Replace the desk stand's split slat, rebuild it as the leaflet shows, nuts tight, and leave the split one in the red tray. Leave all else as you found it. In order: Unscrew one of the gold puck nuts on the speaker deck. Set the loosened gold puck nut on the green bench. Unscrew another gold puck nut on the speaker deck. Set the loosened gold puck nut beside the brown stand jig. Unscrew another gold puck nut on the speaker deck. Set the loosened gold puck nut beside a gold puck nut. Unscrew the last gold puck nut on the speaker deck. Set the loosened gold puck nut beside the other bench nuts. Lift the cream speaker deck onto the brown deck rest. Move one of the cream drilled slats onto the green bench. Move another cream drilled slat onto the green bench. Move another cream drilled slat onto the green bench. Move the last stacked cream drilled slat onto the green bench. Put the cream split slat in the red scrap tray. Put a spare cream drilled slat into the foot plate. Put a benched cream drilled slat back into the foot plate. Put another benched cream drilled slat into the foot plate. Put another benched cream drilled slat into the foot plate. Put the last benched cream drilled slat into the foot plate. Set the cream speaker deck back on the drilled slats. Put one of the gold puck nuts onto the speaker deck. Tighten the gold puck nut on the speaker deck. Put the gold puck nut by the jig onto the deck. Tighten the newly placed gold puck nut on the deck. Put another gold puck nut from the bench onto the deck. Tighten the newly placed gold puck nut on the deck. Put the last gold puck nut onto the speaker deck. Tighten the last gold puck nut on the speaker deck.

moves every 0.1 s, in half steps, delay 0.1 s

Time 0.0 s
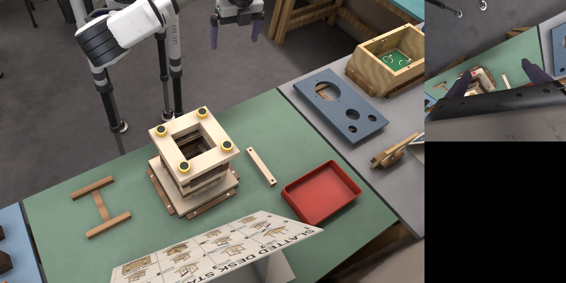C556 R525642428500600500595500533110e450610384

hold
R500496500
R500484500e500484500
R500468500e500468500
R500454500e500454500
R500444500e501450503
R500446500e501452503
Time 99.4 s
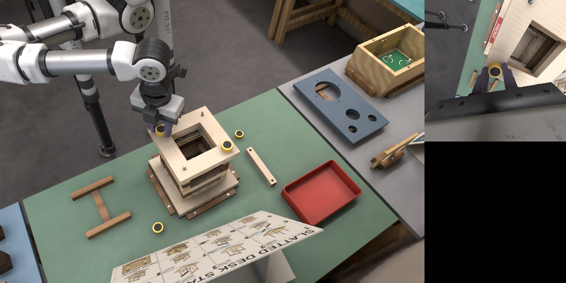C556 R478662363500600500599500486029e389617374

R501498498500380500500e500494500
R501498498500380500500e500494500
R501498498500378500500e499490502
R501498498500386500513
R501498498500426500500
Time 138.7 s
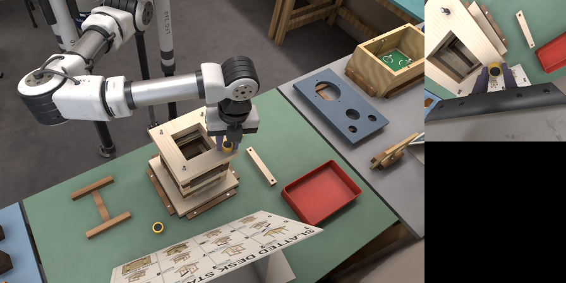C556 R520662354500600500597500524029e430617350

R501500498500380500500
R501500498500388500513
R501500498500426500500
R501500498500468500500
hold
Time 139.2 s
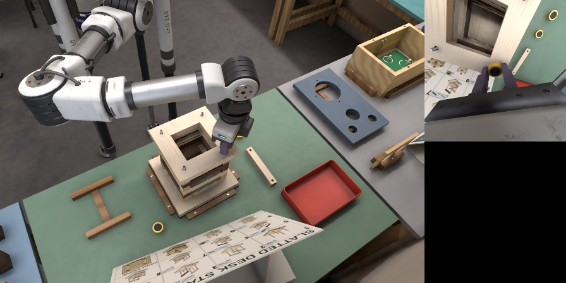C556 R520662354500600500539500592029e430618350

hold
hold
R499500502500508500500
R499500502500546500500
R500500500500588500500
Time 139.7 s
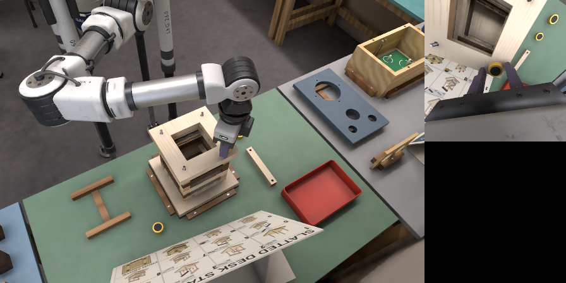C556 R520662353500600500537500593042e430618350

R500500500500614500500
R500500500500620500500
R500500500500622500500
R500498500500622500500
R500500500500620500500
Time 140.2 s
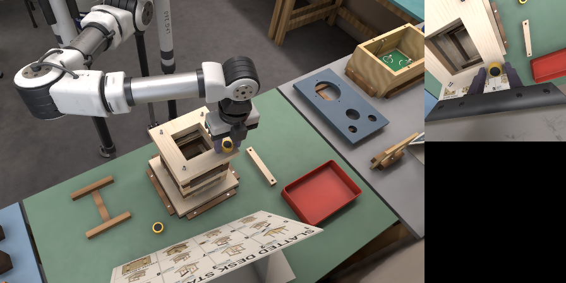C556 R520662354500600500598500518042e430611351

R500500500500620500500
R500500500500620500500
R500500500500622500500
R500500500500620500500
R500500500500620500500
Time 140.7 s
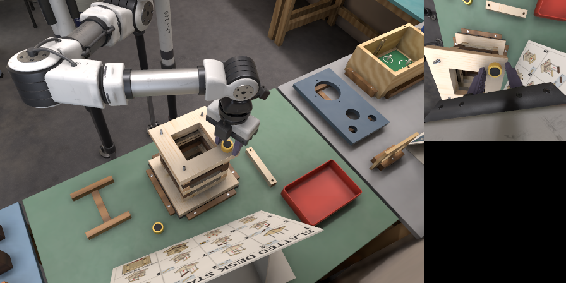C556 R520662354499600500565500424042e430604353

R500500500500620500500
R500500500500622500500
R500500500500622500500
R500500500500620500500e499474509
R500500500500620500500e499498502
